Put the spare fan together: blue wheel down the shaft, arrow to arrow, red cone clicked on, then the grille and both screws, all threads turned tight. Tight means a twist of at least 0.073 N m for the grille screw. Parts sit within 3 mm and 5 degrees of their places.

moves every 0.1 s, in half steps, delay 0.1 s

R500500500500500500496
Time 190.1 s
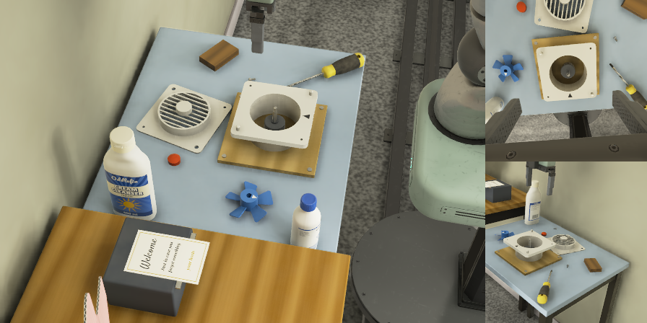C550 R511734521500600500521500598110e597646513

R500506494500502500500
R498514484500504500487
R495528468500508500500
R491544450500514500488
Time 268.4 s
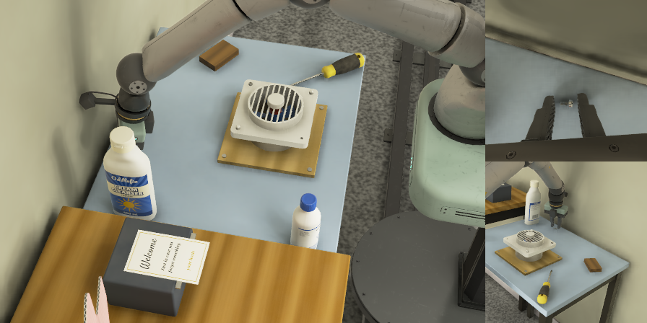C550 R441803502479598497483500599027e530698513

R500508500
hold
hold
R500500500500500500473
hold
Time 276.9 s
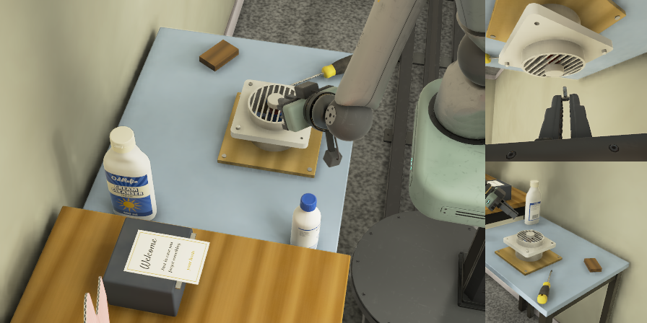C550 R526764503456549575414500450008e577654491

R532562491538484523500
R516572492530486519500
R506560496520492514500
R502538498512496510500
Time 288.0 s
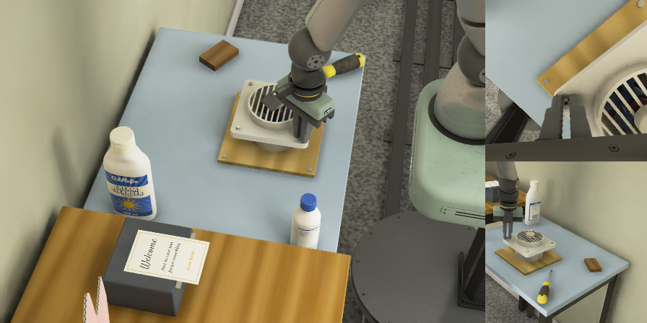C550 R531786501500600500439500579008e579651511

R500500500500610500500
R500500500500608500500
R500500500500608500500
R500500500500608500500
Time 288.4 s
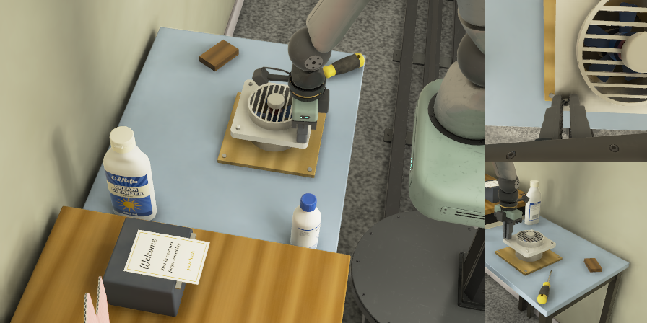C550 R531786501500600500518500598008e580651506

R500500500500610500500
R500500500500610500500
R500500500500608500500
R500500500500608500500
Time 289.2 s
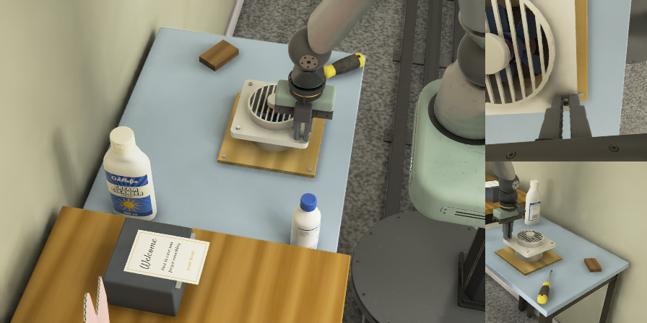C550 R531786501500600500596500472008e581652497

R500500500502610500500
R500500500500610500500e501506464
R500500500500606500500
R500500500500594500500
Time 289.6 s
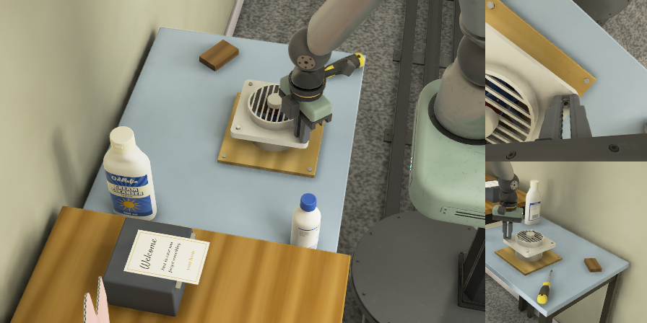C550 R531786501500600500544500410008e581653490

R500502500500576500500e503510462
R500500500500544500500
hold
R500500500500502500500
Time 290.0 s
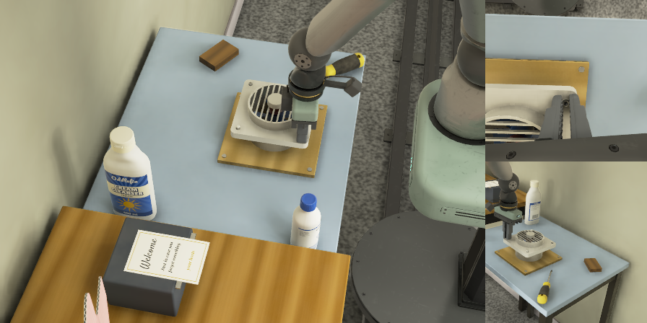C550 R531786501500600500490500401008e582654483

hold
hold
R500500500500468500510
R500500500500434500508
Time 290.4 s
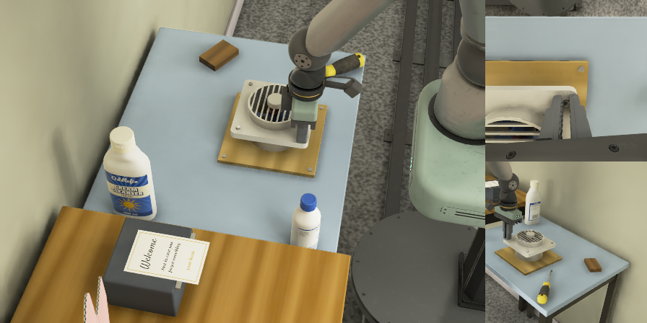C550 R531786501500600500492500400008e582654483

R500500500500412500500
R500500500500398500500
R500500500500392500500
R500500500500394500500
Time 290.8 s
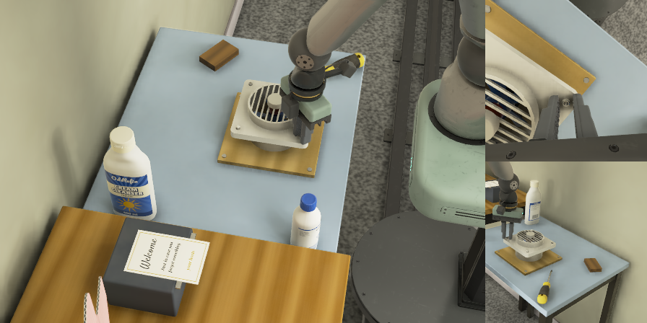C550 R531786501500600500558500419016e582653489

R500500500500394500500
R500500500500392500500
R500500500500392500500
R500500500500394500500
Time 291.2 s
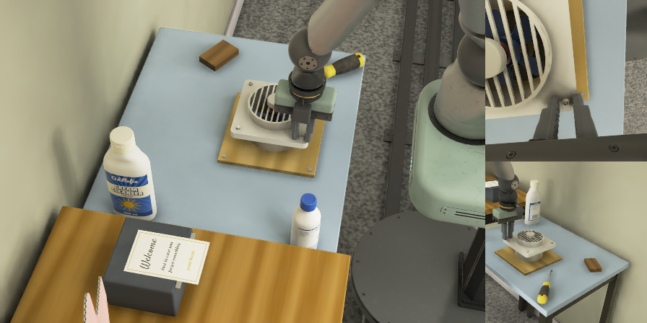C550 R531786501500600500599500487016e581652495

R500500500500394500500
R500500500500394500500
R500500500500394500500
R500500500500392498500
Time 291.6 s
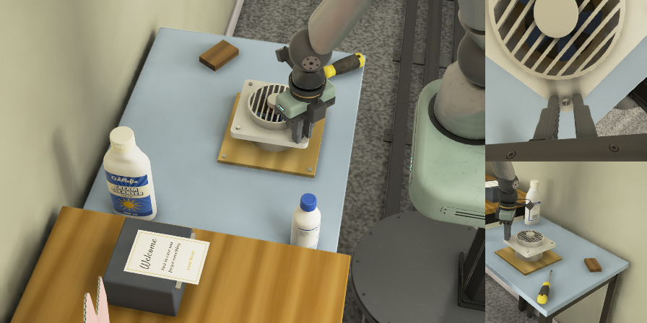C550 R531786501499600500578500563016e581651500

R500500500500392498500
R500500500500394500500
R500500500500394500500
R500500500500394500500
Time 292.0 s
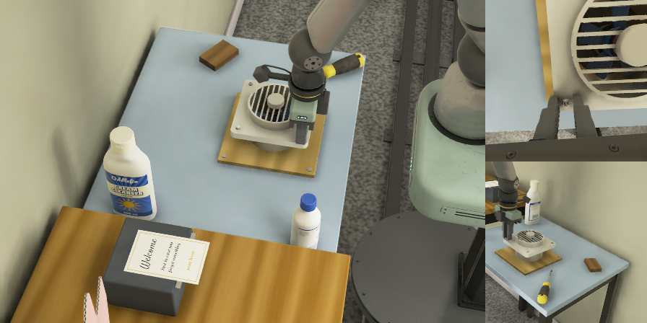C550 R531786501500600500507500600016e580651505

R500500500500392500500
R500500500500392500500
R500500500500394500500
R500500500500394500500
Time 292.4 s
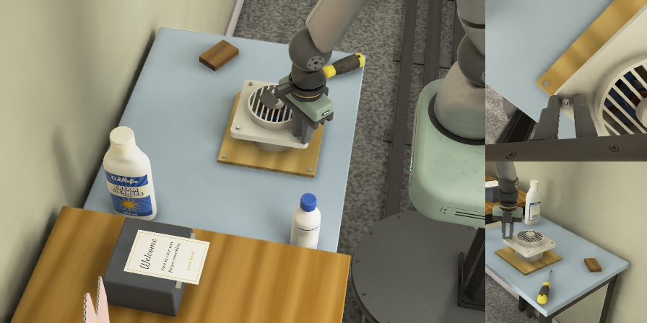C550 R531786501500600500432500573016e579651510

R502500500500392500500
R500500500500394500500
R500500500500394500500
R500500500500392500500
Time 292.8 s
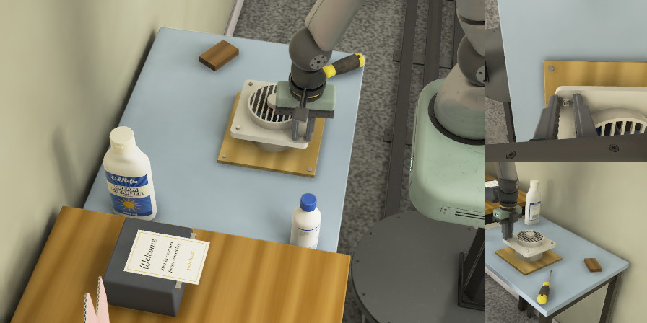C550 R531786501500600500400500500016e579652515

R500500500500392500500
R500500500500396500500
R500500500500408500500
R500500500500430500484
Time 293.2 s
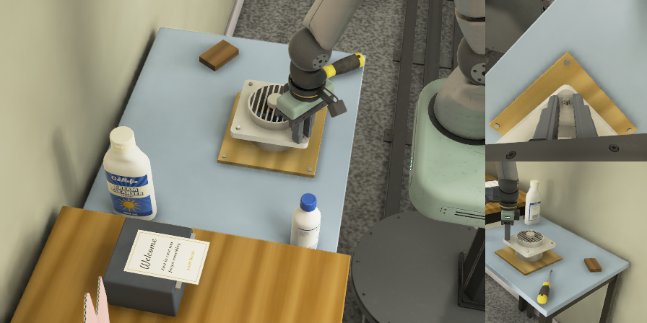C550 R531786501500600500430500428016e578652520

R500500498500488500500
R500500500500548500500
R500500500500586500500
R500500500500604500500
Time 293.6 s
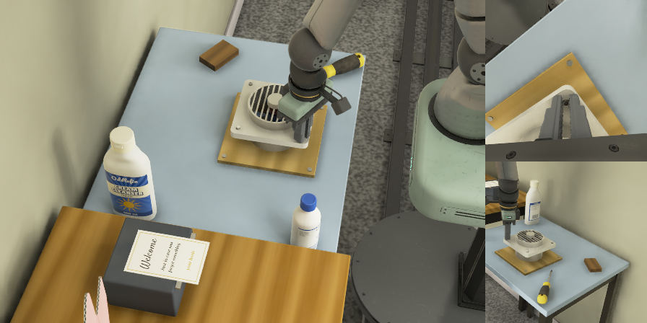C550 R531786501500600500427500432008e578653521

R500500500500610500500
R500500500500610500500
R500500500500608500500
R500500500500608498500
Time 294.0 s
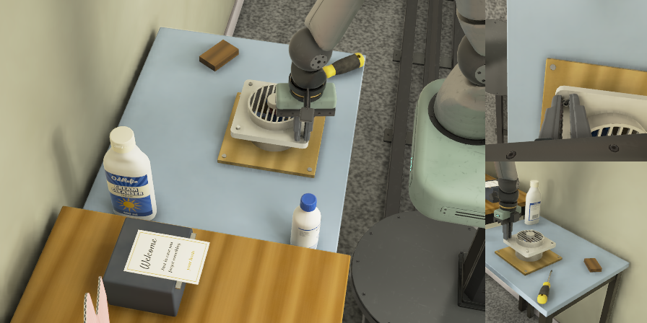C550 R531786501500600500400500508008e579652516

R500500500500610498500
R500500500500610500500
R500500500500608500500
R500500500500608500500
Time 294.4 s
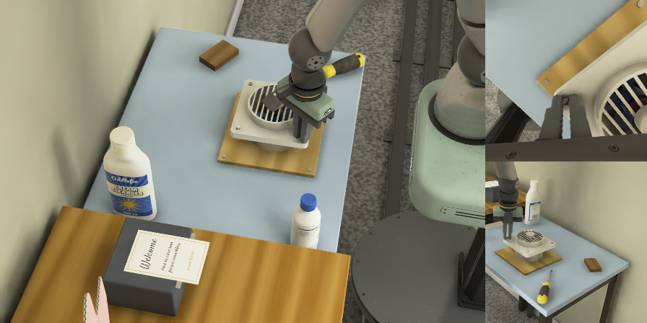C550 R531786501500600500439500579008e579651511

R500500500500610500500
R500500500500610500500
R500500500500608500500
R500500500500608500500
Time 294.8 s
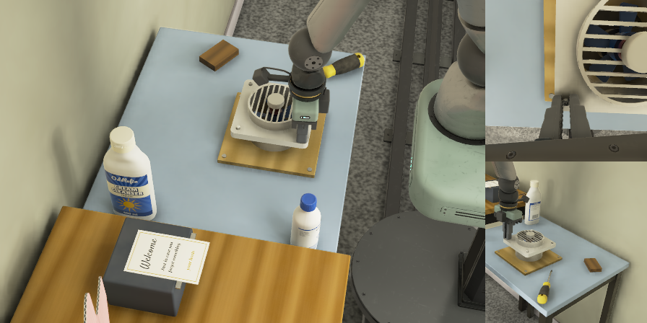C550 R531786501500600500518500598008e580651506

R500500500500610500500e499500470
R500500500500610500500
R500500500500608500500
R500500500500608500500
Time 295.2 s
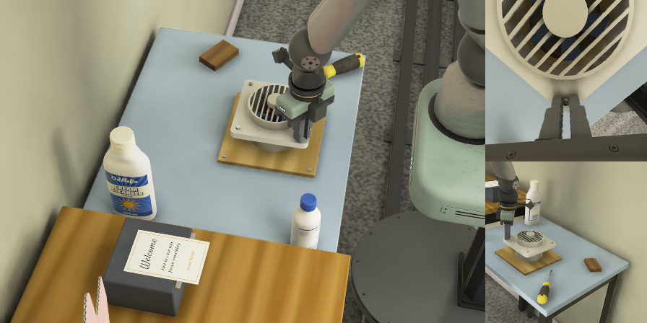C550 R531786501500600500585500553008e580651500

R500500500500610500500
R500500500500610500500
R500500500500608500500
R500500500500608500500
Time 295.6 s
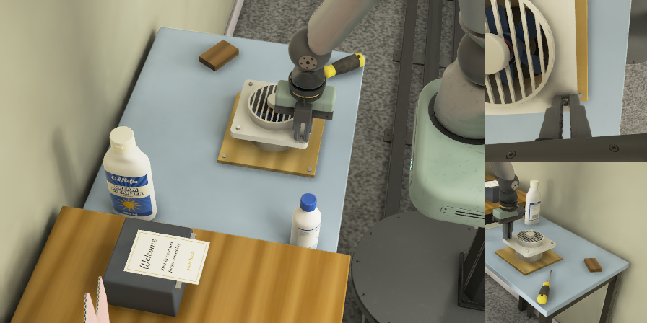C550 R531786501500600500596500472008e581652495

R500500500500610500500
R500500500500608500500
R500500500500608500500
R500500500500608500500
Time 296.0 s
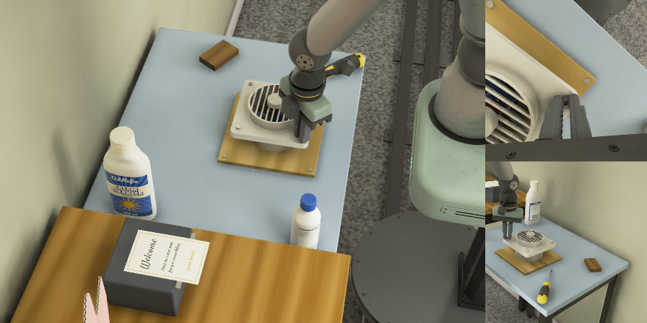C550 R531786501500600500545500411008e581653489

R500500500500596500500
R500500500500576500500e503514456
R500500500500544500500
hold
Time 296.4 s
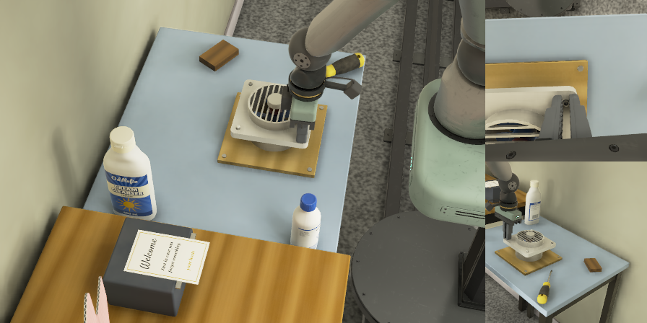C550 R531786501500600499481499402008e582655481

hold
R500500500502468500510
R500500500502434500508
R500500500500412500500
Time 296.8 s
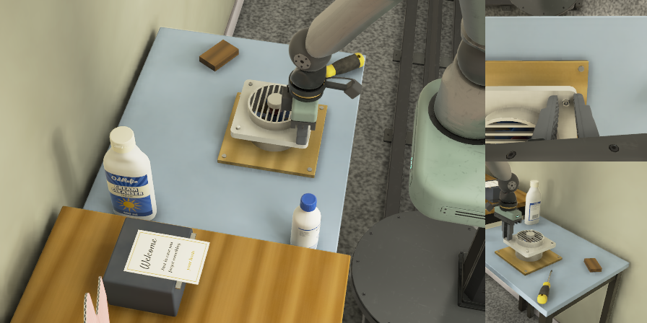C550 R531786501500600500495500400018e582655480

R500500500500398500500
R500500500500394498500
R500500500500394498500
R500500500500394500500
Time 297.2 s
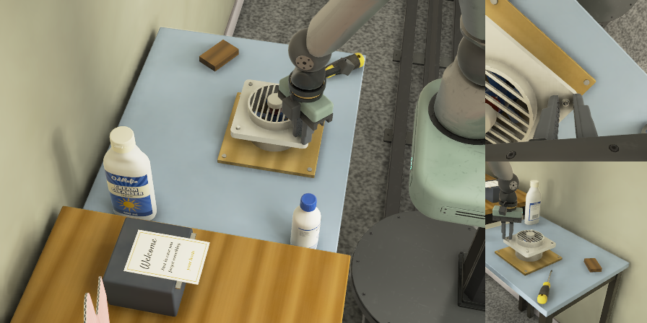C550 R531786501500600500566500425016e581653487

R500500500500394500500
R500500500500392500500
R500498500498392500500
R500498500498392500500
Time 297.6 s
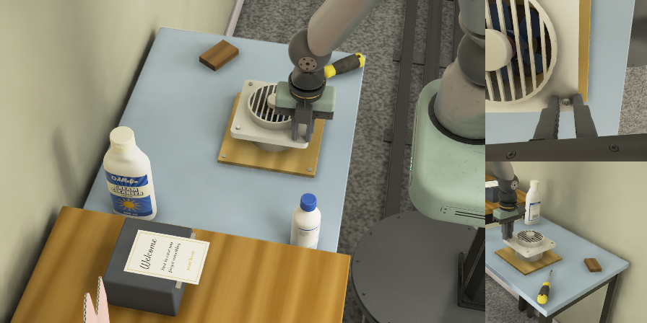C550 R531786501500600500600500497016e581652494

R500500500500394500500
R500500500500394500500
R500500500500394500500
R500500500500394500500
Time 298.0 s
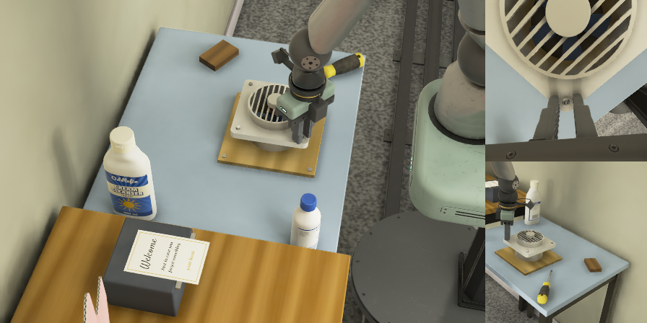C550 R531786501500600500571500571016e580651500

R500500500500392500500
R500500500500392500500
R500500500500394500500
R500500500500394500500
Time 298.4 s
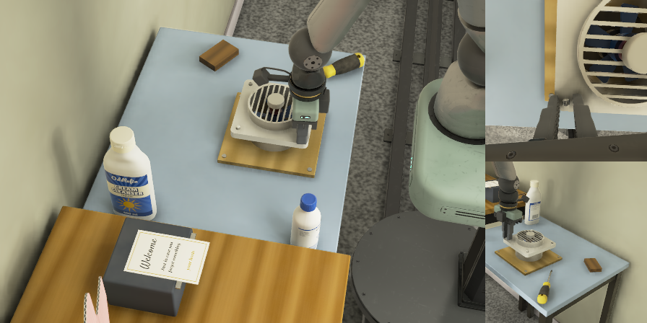C550 R531786501500600500496500600016e580651505

R500500500500394500500
R500502500500392500500
R500502500502392500500
R500500500500394500500
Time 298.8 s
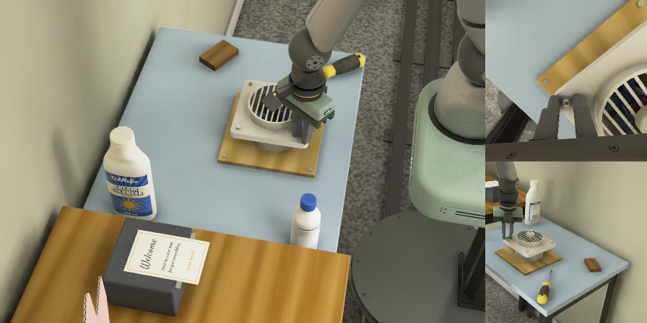C550 R531786501500600500424500566016e579651510

R500498500500394500500
R500500500500394500500
R500500500500392500500
R500500500500392500500e500502516
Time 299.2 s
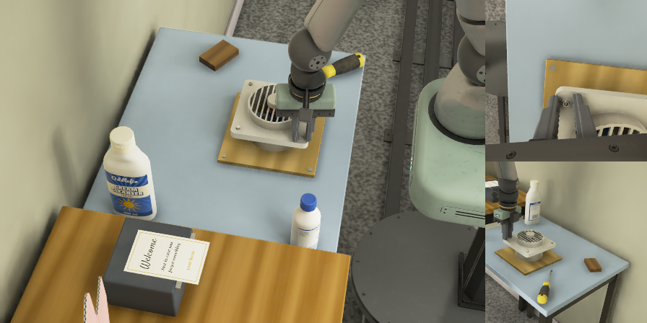C550 R531786500500600500401500490016e578652514

R500500500500396500500
R500500500500406500500
R500500500500430500484
R502500500500490500500
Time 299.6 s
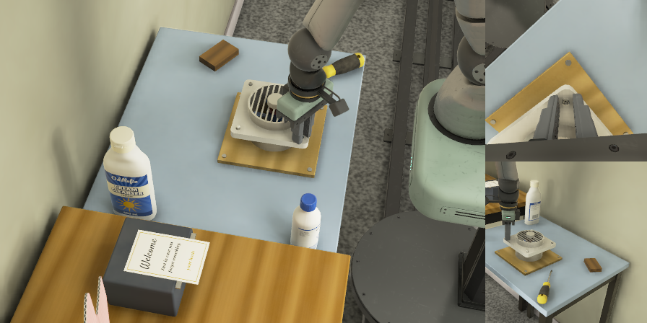C550 R531786501500600500433500425015e578652519

R500500500500548500500
R500500498500586500500
R500500498500604500500
R500500498500610500500
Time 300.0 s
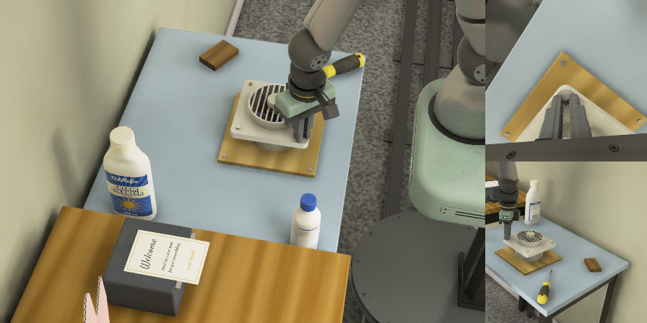C550 R531786501500600500410500457008e578652517

R500500500500610500500
R500500500500608500500
R500500498500608500500
R500500498500610500500
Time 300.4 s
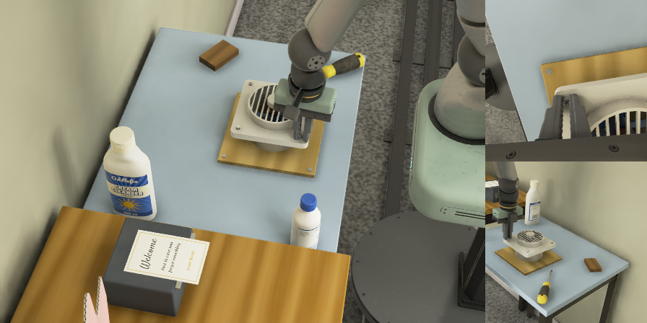C550 R531786501500600500408500538008e579651512

R500500500500610500500
R500500500500610500500
R500500500500608500500
R500500500500608500500
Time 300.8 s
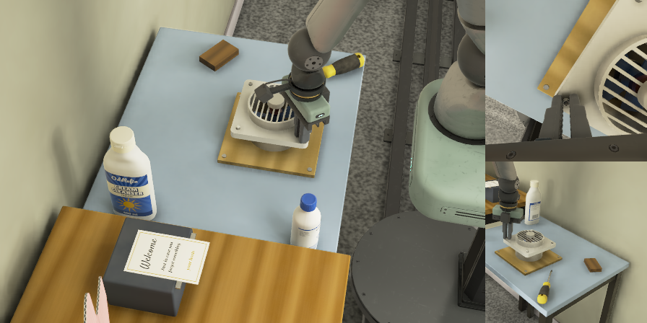C550 R531786501500600500476500597008e580651506

R500500500500610500500
R500500500500610500500
R500500500500608500500
R500500500500608500500
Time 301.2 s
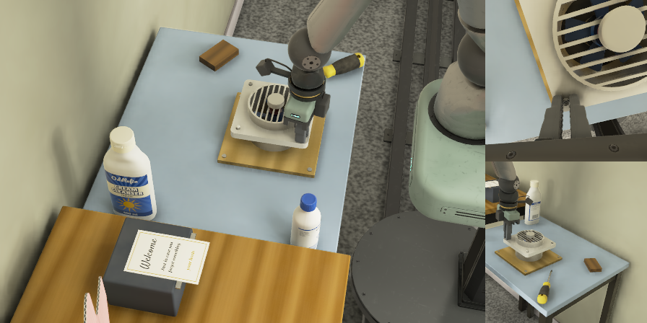C550 R531786501500600500548500588008e580651503

R500500500500608500500
R500500500502610500500
R500500500502610500500e501504466
R500500500500608500500
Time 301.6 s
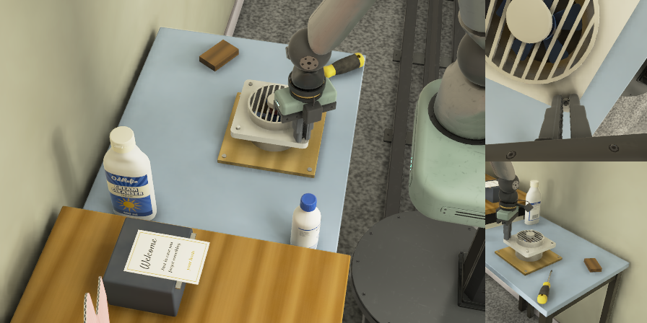C550 R531786501500600500597500524008e580652498

R500500500500608500500
R500500500500608500500
R500500500500610500500
R500500500500610500500
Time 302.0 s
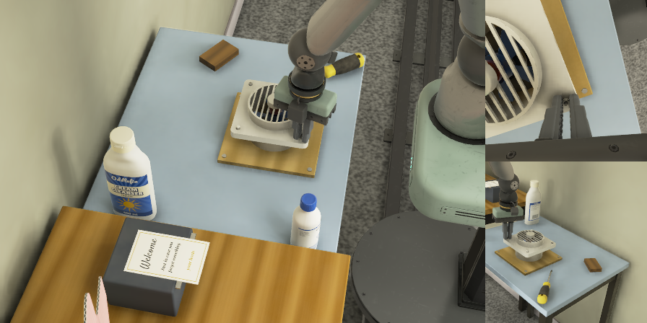C550 R531786501500600500583500444008e581653491

R500500500500608500500
R500500500502608500500
R500500500502606500500
R502502500500596500500e503514454
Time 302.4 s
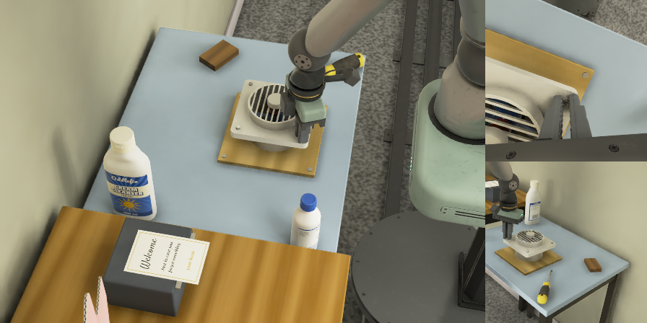C550 R531786501500600500505500400008e582655482

R502502500500578500500e503522440
R500500500500544500500
hold
hold
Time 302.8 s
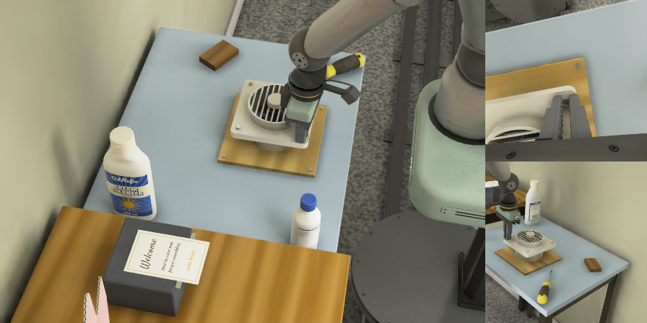C550 R531786501500600500468500405008e582657475

R500500500500468500510e502506488
R500500500500434500508
R502500500502412500500
R500500502500400500500
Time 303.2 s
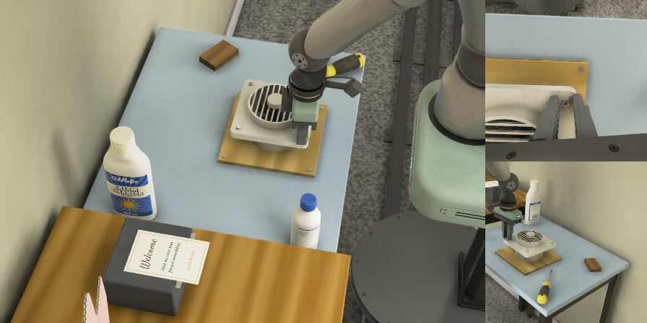C550 R531786501500600500500500400016e582658474

R500500498500394500500
R500498500500392500500
R502498500500394500500
R500500500500394500500
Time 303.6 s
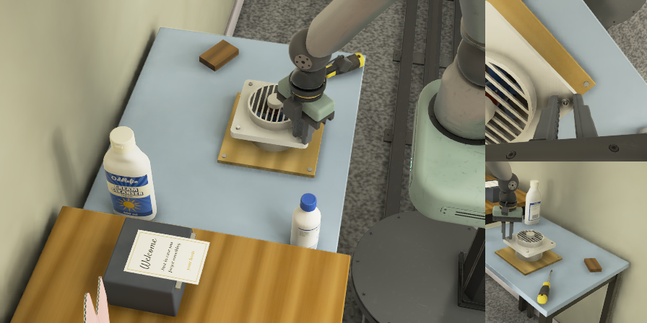C550 R531786501500600500573500431016e582654483

R500500500500394500500
R500500500500394500500
R500500500500394500500
R500500500500394498500
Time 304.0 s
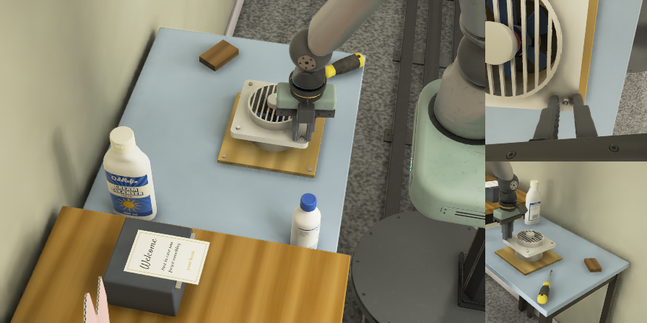C550 R531786501500600500600500506016e582653491

R500500502500394498500
R498500500500392500500
R498500500500394500500
R500500500500394500500
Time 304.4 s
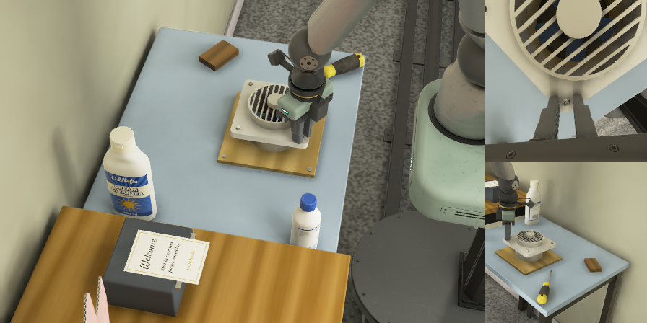C550 R531786501500600500564500577016e581652497

R500500500500394500500
R500500500500394500500
R500500500500394500500
R500500500500394500500
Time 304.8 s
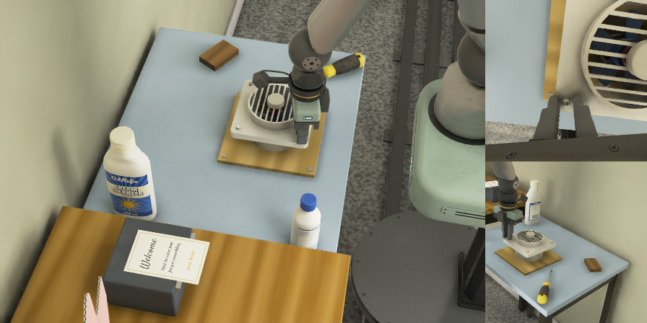C550 R531786501500600500488500599016e580651502

R502500500500394498500
R500500500500394498500
R500500500500394500500
R500500500500392500500
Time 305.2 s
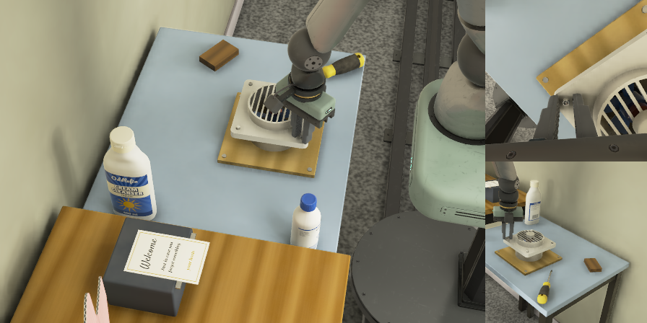C550 R531786501500600500420500560016e580651507

R500500500500392500500
R500500500500394500500
R502500500500394500500
R500500500500396500500
